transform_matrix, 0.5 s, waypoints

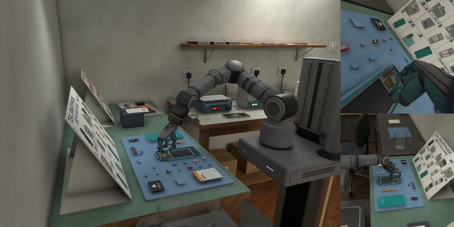R 516 -75 23, -10 -2 -99, 98 17 -10, 4, tips 14 27 90, 15 51 92, 6 36 62. Base. Camera 804 749 452, -32 -90 -30, -94 33 1
matrix: -0.173 0.980 -0.103 0.516 0.985 0.172 -0.019 -0.075 -0.001 -0.104 -0.995 0.023; gripper: 0.004; thumb: 0.014 0.027 0.090; index: 0.015 0.051 0.092; middle: 0.006 0.036 0.062
base: 0.000 0.000 0.000

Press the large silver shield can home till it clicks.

matrix: -0.890 0.455 -0.003 0.528 0.456 0.890 -0.007 -0.070 -0.001 -0.008 -1.000 0.017; gripper: 0.000; thumb: 0.014 0.032 0.091; index: 0.015 0.042 0.092; middle: 0.006 0.036 0.063
base: 0.000 0.000 0.001
